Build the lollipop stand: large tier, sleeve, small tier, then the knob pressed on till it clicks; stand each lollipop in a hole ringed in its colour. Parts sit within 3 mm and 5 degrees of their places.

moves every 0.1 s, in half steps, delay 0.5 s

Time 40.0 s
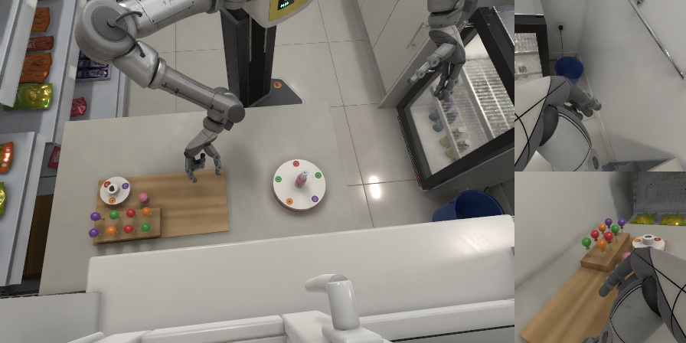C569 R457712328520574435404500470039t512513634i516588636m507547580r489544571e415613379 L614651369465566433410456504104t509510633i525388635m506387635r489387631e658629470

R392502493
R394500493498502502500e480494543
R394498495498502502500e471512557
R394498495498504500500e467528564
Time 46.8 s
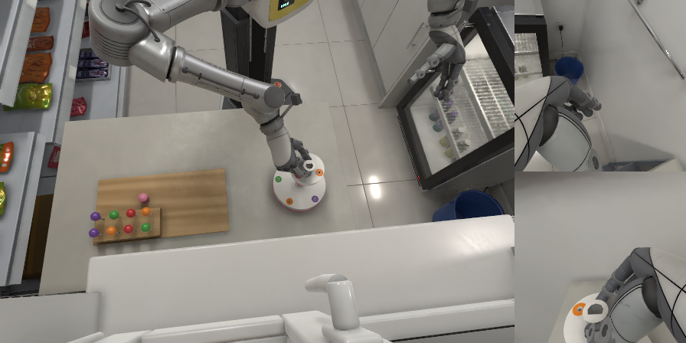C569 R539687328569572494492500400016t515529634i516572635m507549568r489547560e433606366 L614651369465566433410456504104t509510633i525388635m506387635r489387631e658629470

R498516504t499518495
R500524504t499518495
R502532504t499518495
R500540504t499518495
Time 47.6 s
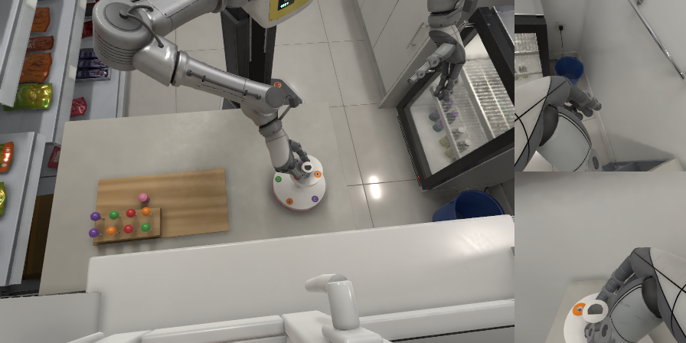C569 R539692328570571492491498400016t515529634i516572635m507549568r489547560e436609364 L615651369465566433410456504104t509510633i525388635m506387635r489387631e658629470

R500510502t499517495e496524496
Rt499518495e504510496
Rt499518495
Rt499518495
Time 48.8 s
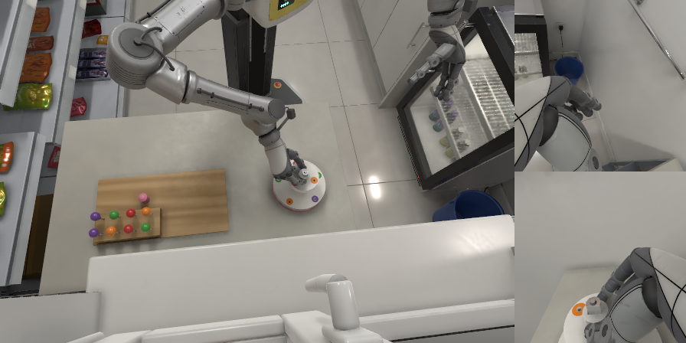C569 R539704328570571492491498400017t515528634i516574636m507549568r489547560e437617360 L615651369465566433410456504104t509510633i525388635m506387635r489387631e658629470

Rt499492500i500508500m500499506r500497507
Rm500500506r500497507
Rm499500507r500499506
R500494502i500499500m499500506r500500504
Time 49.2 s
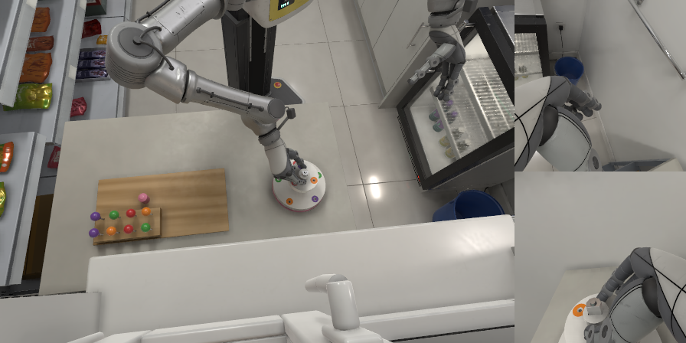C569 R539703328570571492491498400020t515526634i516576636m507549568r489547560e437617361 L615651369465566433410456504104t509510633i525388635m506387635r489387631e658629470

R494482504t499497500i500503500m500499505r500500503
R484470505500504500500
R462468506500512500500m500500501
R438476507500518500500r500500501
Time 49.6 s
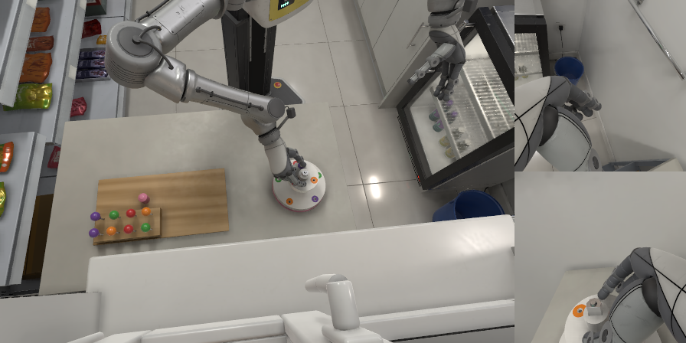C569 R539703328570571492491498400031t513519634i516584636m507548575r489544568e437617361 L615651369465566433410456504104t509510633i525388635m506387635r489387631e658629470

R422492504500524500500t500499500
R412508498500526502500
R406516493500528502500
R404516493502528502500
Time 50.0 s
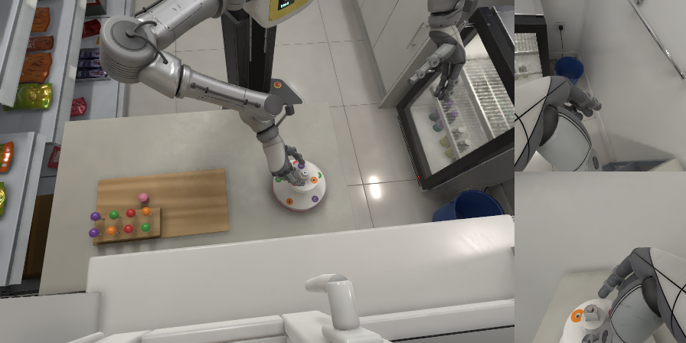C569 R534698329569571489486498401035t513516634i516586636m507547580r489544571e432614364 L615651369465566433410456504104t509510633i525388635m506387635r489387631e658629470

R404514495502528502500
R402516495500530502500
R402516495500530502500
R404516493500528502500
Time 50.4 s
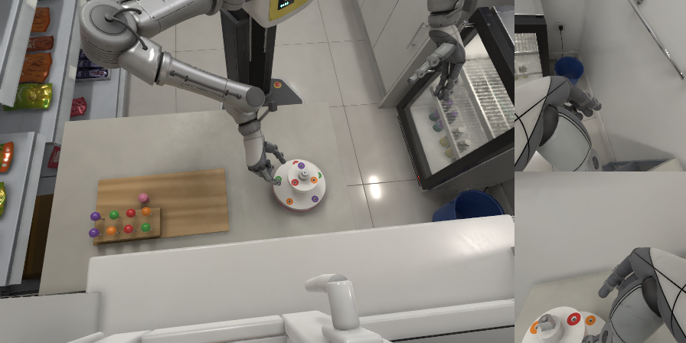C569 R515699327566572476468498405035t513515634i516586636m507547580r489544572e422613372 L615651369465566433410456504104t509510633i525388635m506387635r489387631e658629470

R402516493502528502500
R402516493502530502500
R404514493500530502500e491488518
R404514493500528502500e497486512
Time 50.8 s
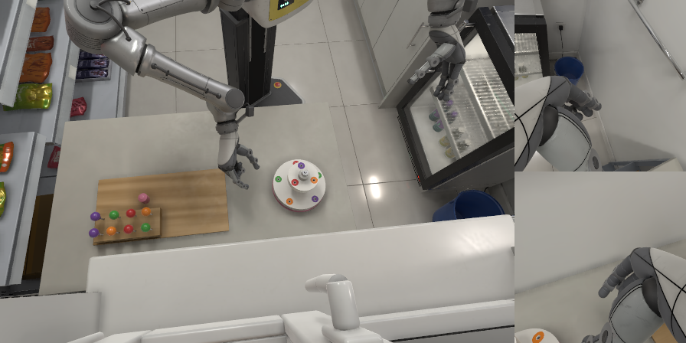C569 R493703325559572463448499415036t513515634i516586636m507547580r489544572e414612380 L615651369465566433410456504104t509510633i525388635m506387635r489387631e658629470

R400516493502530502500
R402516493502530500500
R404516493502528500500
R404516493502528502500
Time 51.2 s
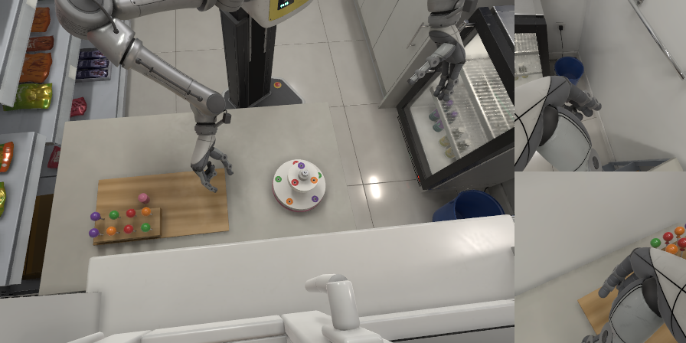C569 R472707322549573452431499428036t513515634i516586636m507547580r489544572e410609387 L615651369465566433410456504104t509510633i525388635m506387635r489387631e658629470

R402516493502530502500
R402514493500530502500
R402514493500530502500
R406514493502528502500
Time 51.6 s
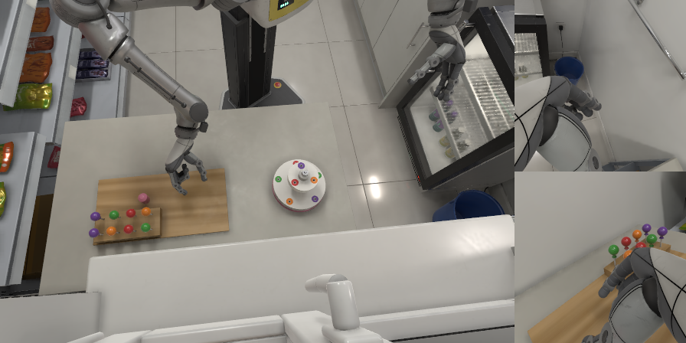C569 R450711320538574444417500444036t513515634i516586636m507547580r489544572e409606390 L615651369465566433410456504104t509510633i525388635m506387635r489387631e658629470

R416514494502528500500
R430512494502526500500
R454518498502518502500
R476522501500510502500
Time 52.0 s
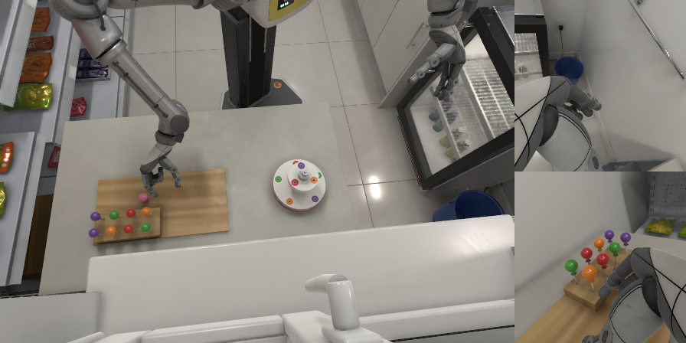C569 R427715318524574438407500464036t513515634i516586636m507547580r489544572e408606390 L615651369465566433410456504104t509510633i525388635m506387635r489387631e658629470

R492514502500506502500
hold
R502496502500500500500
R500496502
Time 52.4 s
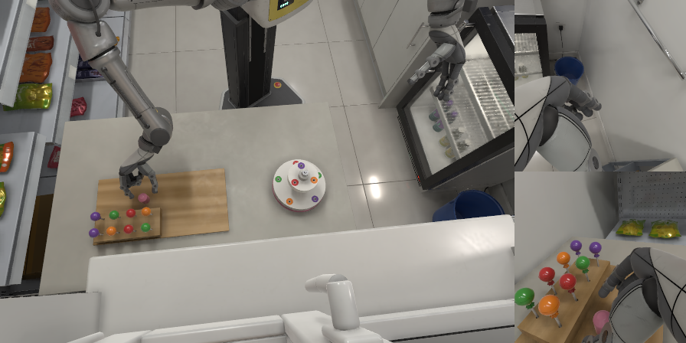C569 R412719316513575436402500481036t513515634i516586636m507547580r489544572e409607389 L615651369465566433410456504104t509510633i525388635m506387635r489387631e658629470

hold
R500500502t500501500i500498500
R502514502t501504500i500495500
R502528502i500495500
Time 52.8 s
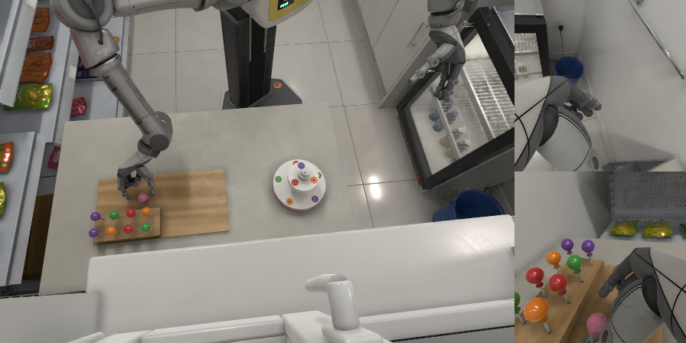C569 R410721316511576435401500483036t513515634i516586636m507547580r489544572e409609388 L615651369465566433410456504104t509510633i525388635m506387635r489387631e658629470

R502530502i500495500
R500522504t500503500i500494500
R500510504i500494500
Rt501503500i500494500
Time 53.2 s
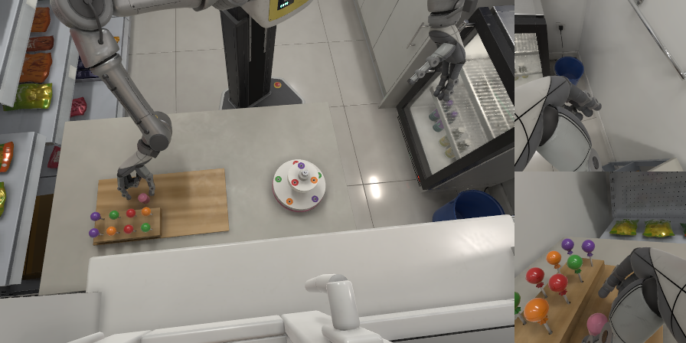C569 R410722316511576435401500483033t513516634i516584636m507547580r489544572e409610387 L615651369465566433410456504104t509510633i525388635m506387635r489387631e658629470

Rt501504500i500494500
Rt501504500i500494500
R500498502t501504500i500494500
Rt501504500i500494499
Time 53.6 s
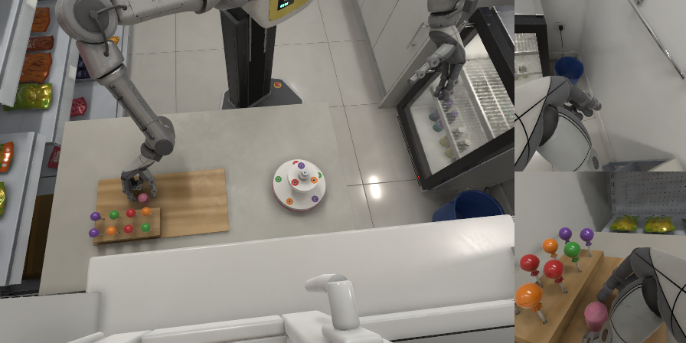C569 R410728316511576435401500483026t514520634i516577636m507547580r489544572e410614384 L615651369465566433410456504104t509510633i525388635m506387635r489387631e658629470

Rt500504500i500494499
Rt500505499i500493498
Rt501518495i503482494m500500497r500500497
Rt503530490i505471488
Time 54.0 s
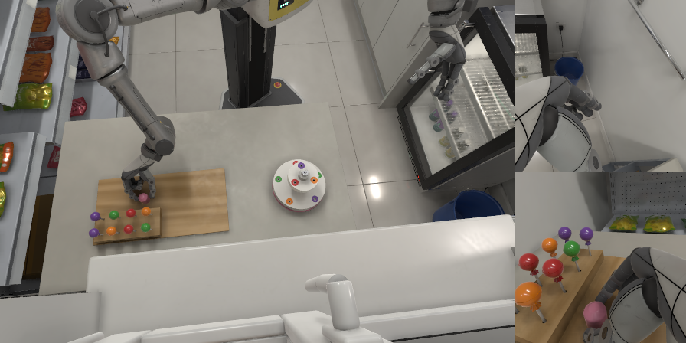C569 R411728316511576435401500483018t514525634i517571636m507547580r489544572e410614384 L615651369465566433410456504104t509510633i525388635m506387635r489387631e658629470

R500494502t503533488i506468485m500500496r500500497
R502478502t503533488m500500497r500500497
R508464504t503532489i503468485m500500497r500500497
R538460508500498500500t503532489m500500497r500500497
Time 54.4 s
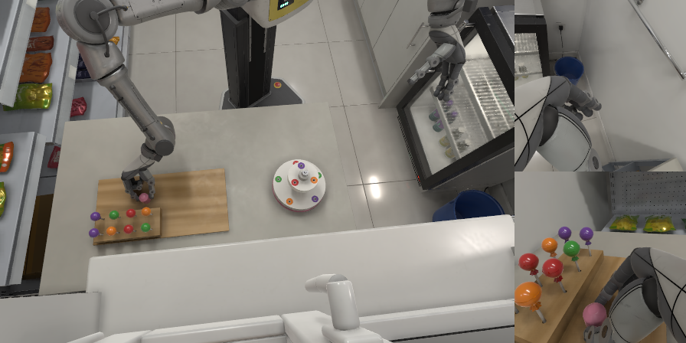C569 R411728316511576435401500483015t515526634i517567635m507547579r489544571e410614384 L615651369465566433410456504104t509510633i525388635m506387635r489387631e658629470

R570466510t503532488m500500497r500501497
R588470510500496500500t504533488m500500497r500501497
R596472511t504533488m500500497r500501497
R597472513498496500500t504533488m500500497r500501497
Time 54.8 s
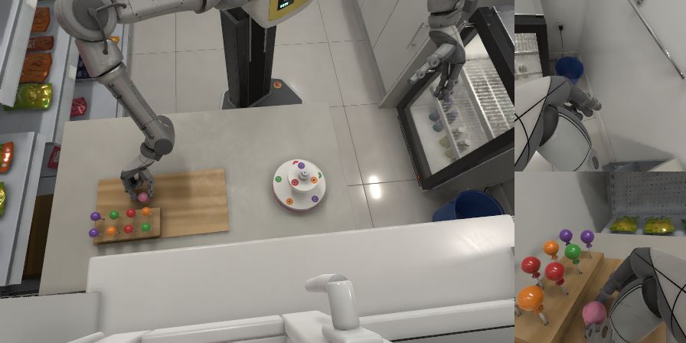C569 R411724316511576435401500483013t515528634i518567635m507547575r489544566e410611386 L615651369465566433410456504104t509510633i525388635m506387635r489387631e658629470

R599474513498496500500t504533488m500501497
R599474513500496500500t504533488r500501499
R598472511500496500500t504533488
R598472511498496498500t504533488e532522460
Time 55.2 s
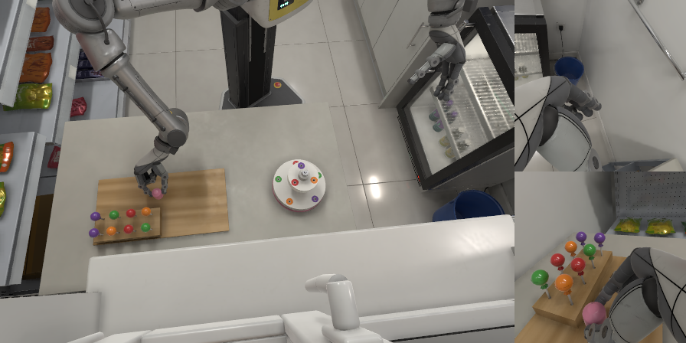C569 R429717318512576436402500481013t515528634i517566635m507547571r489545563e410611385 L615651369465566433410456504104t509510633i525388635m506387635r489387631e658629470

R597474513t504533488e536524456
R599470513500496500500t504533488
R597474513500496500500t504533488
R598472511500496500500t504533488
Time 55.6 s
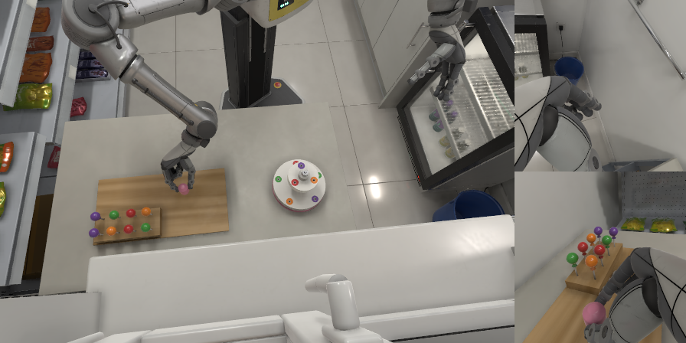C569 R451711320514576436402499478014t515528634i517566635m507548568r489546561e414615380 L615651369465566433410456504104t509510633i525388635m506387635r489387631e658629470

R597472513500496500500t504533488
R599474513498496500500t504533488
R599474513498496500500t504533488
R599472513t504533488
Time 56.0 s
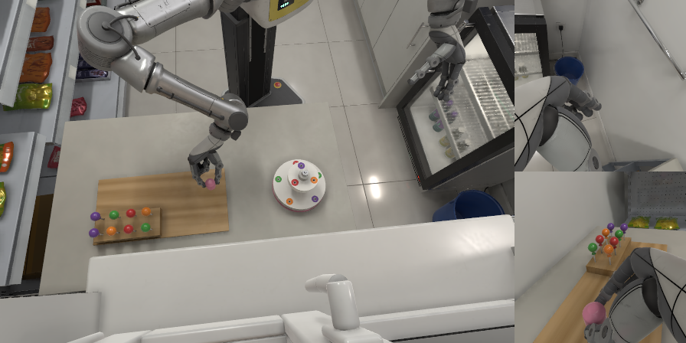C569 R472706322516576436403500476014t515528634i517566635m507548568r489546561e422620370 L615651369465566433410456504104t509510633i525388635m506387635r489387631e658629470

R597472513500496498500t504533488e586516458
R597472513t504533488e592500463
R597472513500496500500t504533488e604478465
R597472513500496500500t504533488e611464474
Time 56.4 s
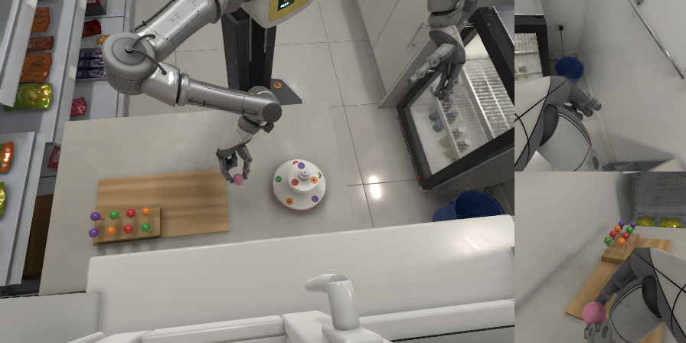C569 R494700324517576437404499473014t515528634i517566635m507548568r489546561e436627359 L615651369465566433410456504104t509510633i525388635m506387635r489387631e658629470

R597472513498496500500t504533488e613456482
R589474513500496500500t504533488e603460491
R577476512t504533488e590460499
R552496511500498500500t504533488e570472502
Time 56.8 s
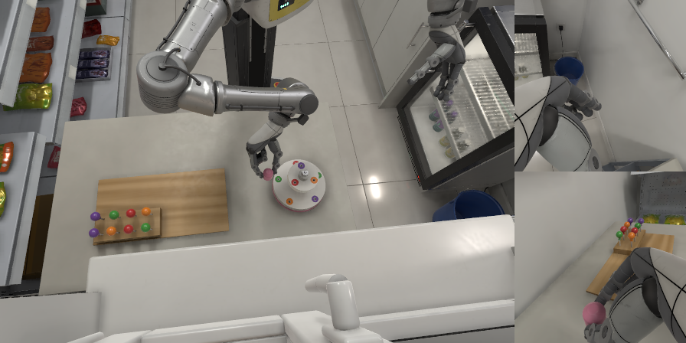C569 R516694327519576437404500471014t515528634i517566635m507548568r489546561e456626351 L615651369465566433410456504104t509510633i525388635m506387635r489387631e658629470

R528510505t504533488e546484502
R512508503500498498500t504533488e524494501
Rt504533488
Rt504533488
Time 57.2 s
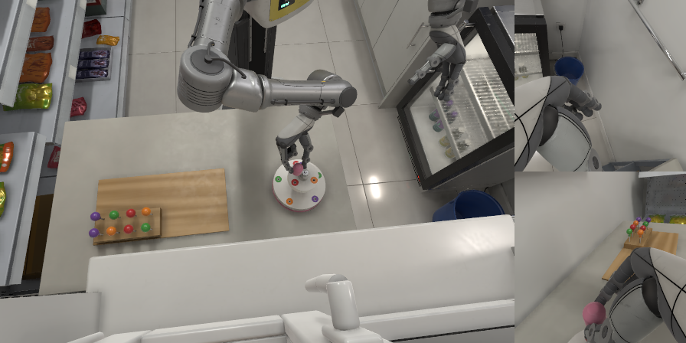C569 R535689329520576438405500469014t515528634i517566635m507548568r489546561e478617349 L615651369465566433410456504104t509510633i525388635m506387635r489387631e658629470

Rt504533488
R498500502t504533488
R494506502t504533488
R492514502t504533488e506500500
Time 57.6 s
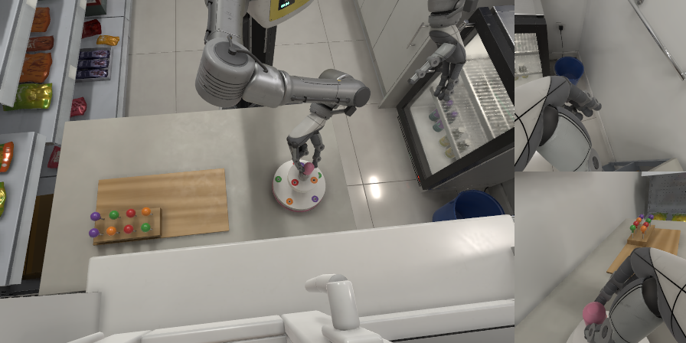C569 R540691329521575438405500468014t515528634i517566635m507548568r489546561e484614349 L615651369465566433410456504104t509510633i525388635m506387635r489387631e658629470

R494518502t504533488i506469486e518496503
R498518502t504533488e518498501
R500518502t504533488i506469486
R498518502t503533488
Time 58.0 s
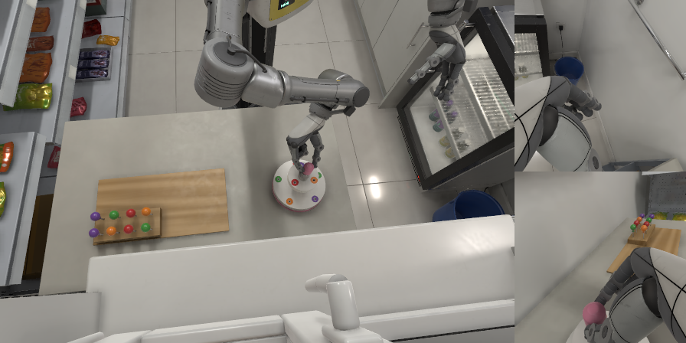C569 R539692329521575438405500468014t515528634i517566635m507548568r489546561e484615349 L615651369465566433410456504104t509510633i525388635m506387635r489387631e658629470

R498514504t503533488
R498510502t504533488
R498512502t503533488
R498516502t504533488
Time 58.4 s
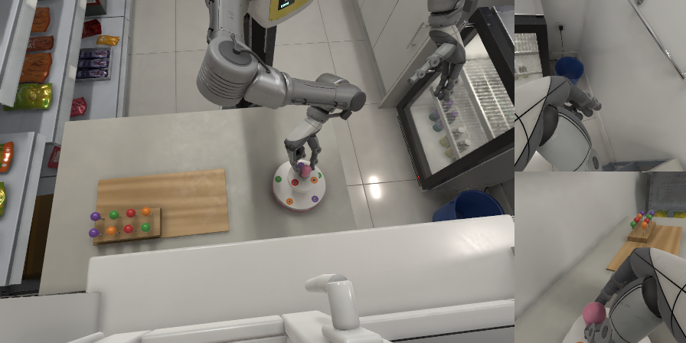C569 R538696329521575438405500468014t515528634i517566635m507548568r489546561e486614349 L615651369465566433410456504104t509510633i525388635m506387635r489387631e658629470

R498520502t503533488
R498522502502500502500t503532488i505468485
R498518500t503532488i506468485
R500510500t503532488
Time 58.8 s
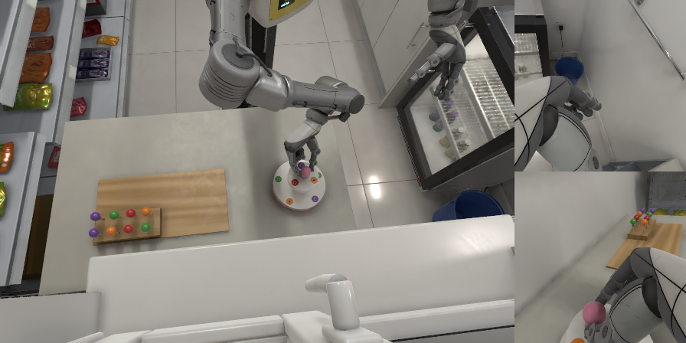C569 R538698329522575437405501468013t515528634i517566635m507548568r489546561e487616349 L615651369465565433410456504104t509510633i525388635m506387635r489387631e658629470

Rt503532488
Rt503532488
Rt503532488
Rt503532488
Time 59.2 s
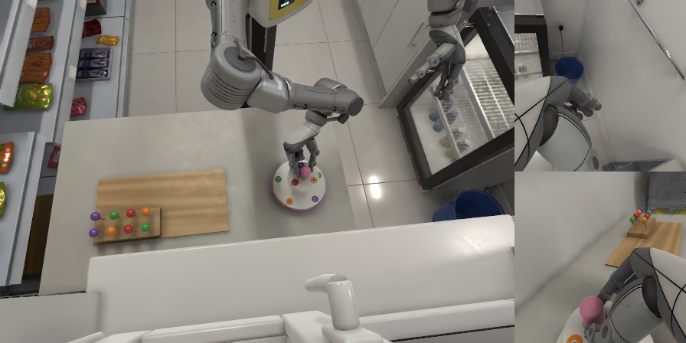C569 R538701329521575438405500468013t515528634i518566635m507548568r489546561e488618348 L615651369465566433410456504104t509510633i525388635m506387635r489387631e658629470

Rt502525492i504476490
R498500502500496500500t500509498i501491497
R498496502500494500500t500499500i500501500
R498496500
hold
Rt500500499i500501500
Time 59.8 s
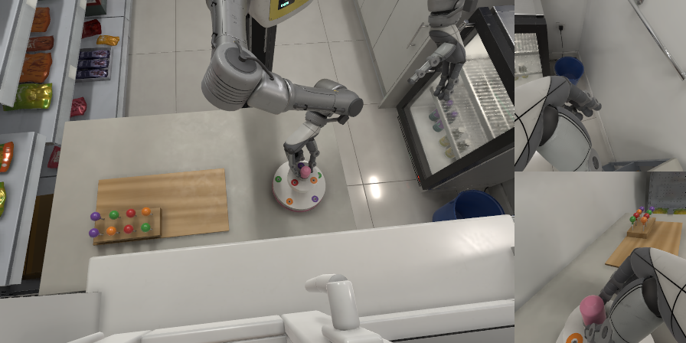C569 R538701329521575438405500468013t515528633i517566635m507548568r489546561e488618348 L615651369465565433410456504104t509510633i525388635m506387635r489387631e658629470

Rt500498500i500503500
Rt499495500i500509500m500499503r500499503
Rt499494500i500510500m500500505r500499506
Rt500497500m500500506r500499506
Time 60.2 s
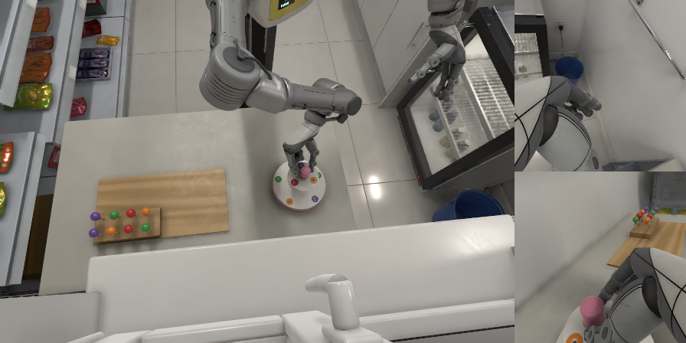C569 R538701329523575438406500466017t514525634i517568635m507548568r489546561e487617348 L615651369465566433410456504104t509510633i525388635m506387635r489387631e658629470

Rt500500501m500500507r500499506
R500494504t501503501i500499500m500499508r500499505
R500472504t501506500i500496500r500499504
R500450502t501506500
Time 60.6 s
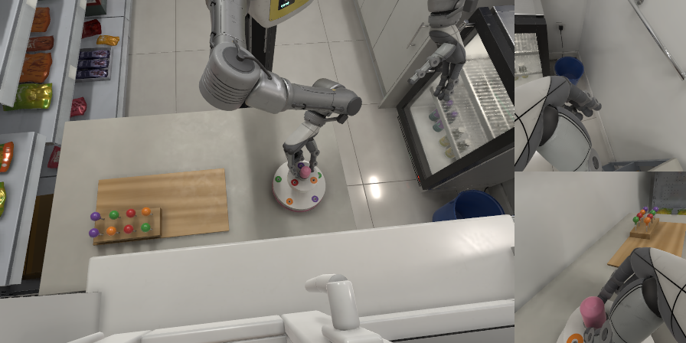C569 R538701329523575438406500466023t514522634i517574635m507548570r489545562e487617348 L615651369465566433410456504104t509510633i525388635m506387635r489387631e658629470

R502446504t501505500i500496500
R504454504t501504500i500496500e503462510
R502472502t501504500i500496500
Rt501504500i500496500
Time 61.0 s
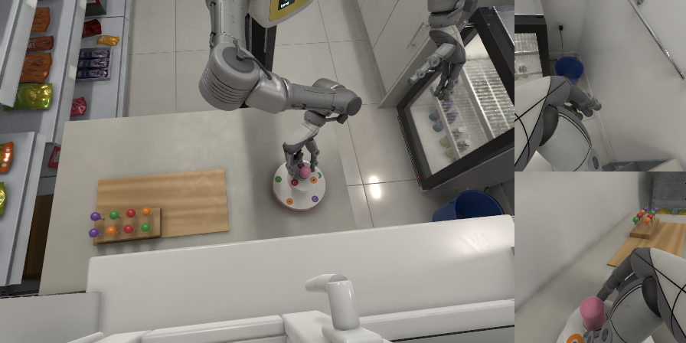C569 R538700329523575438406500466025t514522634i517578635m507547579r489544570e486616349 L615651369465566433410456504104t509510633i525388635m506387635r489387631e658629470

Rt501504500i500496500
R500500502t501504500i500496500e512494503
Ri500496500e512494503
R500500504t501503500i500496500
